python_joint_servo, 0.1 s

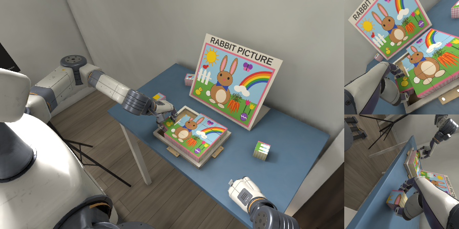R joints 96 91 -118 124 102 -28 -79, 439 -309 889, 53 -4 -85, 7 100 0, 40, tips 15 20 124, 24 74 125, 7 74 125, -10 40 61, -21 40 55. L joints 78 39 -92 124 39 -85 88, 488 90 903, 1 0 -100, -100 1 -1, 40, tips 15 -19 124, 24 -74 125, 7 -74 125, -10 -40 61, -21 -40 56. Torso joints 674. Base. Camera 127 -376 1588, 44 52 -73, 69 -72 -10
right.servo_j([1.670, 1.585, -2.055, 2.163, 1.784, -0.493, -1.387])
right.gripper.move(0.040)
right.move_thumb(0.015, 0.020, 0.124)
right.move_index(0.024, 0.074, 0.125)
right.move_middle(0.007, 0.074, 0.125)
right.move_ring(-0.010, 0.040, 0.061)
right.move_little(-0.021, 0.040, 0.055)
left.servo_j([1.362, 0.681, -1.606, 2.173, 0.688, -1.486, 1.529])
left.gripper.move(0.040)
left.move_thumb(0.015, -0.019, 0.124)
left.move_index(0.024, -0.074, 0.125)
left.move_middle(0.007, -0.074, 0.125)
left.move_ring(-0.010, -0.040, 0.061)
left.move_little(-0.021, -0.040, 0.056)
torso.move(0.674)
base.move(0.000, 0.000, 0.000)

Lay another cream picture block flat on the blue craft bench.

right.servo_j([1.673, 1.587, -2.052, 2.165, 1.784, -0.497, -1.385])
right.gripper.move(0.025)
right.move_thumb(0.016, 0.039, 0.119)
right.move_index(0.023, 0.064, 0.123)
right.move_middle(0.006, 0.064, 0.122)
right.move_ring(-0.010, 0.040, 0.059)
right.move_little(-0.021, 0.040, 0.053)
left.servo_j([1.363, 0.682, -1.604, 2.174, 0.691, -1.488, 1.528])
left.gripper.move(0.025)
left.move_thumb(0.016, -0.039, 0.120)
left.move_index(0.023, -0.064, 0.123)
left.move_middle(0.006, -0.063, 0.122)
left.move_ring(-0.010, -0.040, 0.059)
left.move_little(-0.021, -0.040, 0.054)
